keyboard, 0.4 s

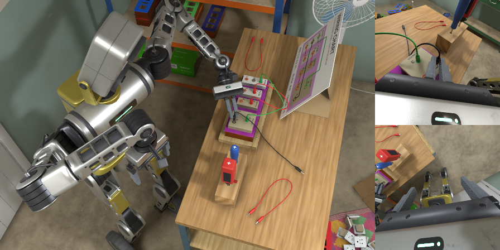R -185 1101 621, 0 100 0, -66 0 -75, 110. L 74 1392 994, 18 49 -85, -98 1 -21, 9. Base. Camera 1505, -6 82 57, 100 7 0

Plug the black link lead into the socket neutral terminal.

L> f9 x9
